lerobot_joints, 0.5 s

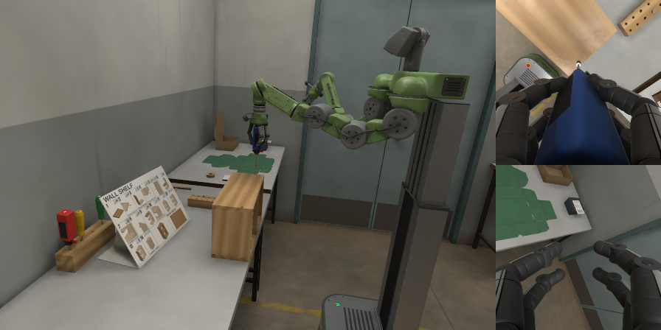R joints 59 35 49 59 33 -108 75, 423 -790 538, 40 -71 -57, -35 -70 62, 35, tips 19 -25 146, 18 26 147, -18 25 147, -18 -25 146. L joints -24 65 31 17 62 -150 -138, 634 -57 393, -1 0 -100, 72 -69 -1, 19, tips 23 16 144, 18 -19 145, -18 -14 144, -18 16 144. Torso joints 750. Base. Camera 417 1426 755, 16 -94 -30, -98 -19 5
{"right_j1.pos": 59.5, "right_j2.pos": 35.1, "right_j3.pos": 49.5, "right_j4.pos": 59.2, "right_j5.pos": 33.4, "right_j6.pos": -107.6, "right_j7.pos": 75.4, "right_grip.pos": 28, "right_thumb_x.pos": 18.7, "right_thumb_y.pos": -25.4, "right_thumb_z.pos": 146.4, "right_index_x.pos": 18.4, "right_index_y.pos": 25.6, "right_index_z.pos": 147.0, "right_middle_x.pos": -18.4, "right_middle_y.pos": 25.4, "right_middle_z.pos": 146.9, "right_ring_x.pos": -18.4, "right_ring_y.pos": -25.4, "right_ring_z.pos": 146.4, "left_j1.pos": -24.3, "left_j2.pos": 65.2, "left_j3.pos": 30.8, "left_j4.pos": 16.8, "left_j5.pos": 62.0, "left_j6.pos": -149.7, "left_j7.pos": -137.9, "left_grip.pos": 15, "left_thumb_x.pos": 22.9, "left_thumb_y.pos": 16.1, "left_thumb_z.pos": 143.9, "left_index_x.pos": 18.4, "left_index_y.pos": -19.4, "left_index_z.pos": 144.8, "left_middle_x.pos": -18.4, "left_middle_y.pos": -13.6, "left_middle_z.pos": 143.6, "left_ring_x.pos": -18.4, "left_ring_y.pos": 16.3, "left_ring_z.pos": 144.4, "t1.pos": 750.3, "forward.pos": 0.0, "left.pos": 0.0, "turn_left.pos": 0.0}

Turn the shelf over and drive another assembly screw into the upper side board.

{"right_j1.pos": 59.3, "right_j2.pos": 35.3, "right_j3.pos": 49.3, "right_j4.pos": 59.1, "right_j5.pos": 33.2, "right_j6.pos": -107.5, "right_j7.pos": 75.3, "right_grip.pos": 28, "right_thumb_x.pos": 18.6, "right_thumb_y.pos": -26.0, "right_thumb_z.pos": 146.4, "right_index_x.pos": 18.4, "right_index_y.pos": 26.0, "right_index_z.pos": 146.9, "right_middle_x.pos": -18.4, "right_middle_y.pos": 25.7, "right_middle_z.pos": 146.8, "right_ring_x.pos": -18.4, "right_ring_y.pos": -25.3, "right_ring_z.pos": 146.4, "left_j1.pos": -24.1, "left_j2.pos": 63.8, "left_j3.pos": 30.4, "left_j4.pos": 18.1, "left_j5.pos": 62.0, "left_j6.pos": -149.0, "left_j7.pos": -139.5, "left_grip.pos": 3, "left_thumb_x.pos": 17.7, "left_thumb_y.pos": -15.2, "left_thumb_z.pos": 124.7, "left_index_x.pos": 18.4, "left_index_y.pos": 27.7, "left_index_z.pos": 111.9, "left_middle_x.pos": -18.4, "left_middle_y.pos": 27.7, "left_middle_z.pos": 113.3, "left_ring_x.pos": -18.4, "left_ring_y.pos": -27.5, "left_ring_z.pos": 112.4, "t1.pos": 749.8, "forward.pos": 0.1, "left.pos": 0.0, "turn_left.pos": 0.0}
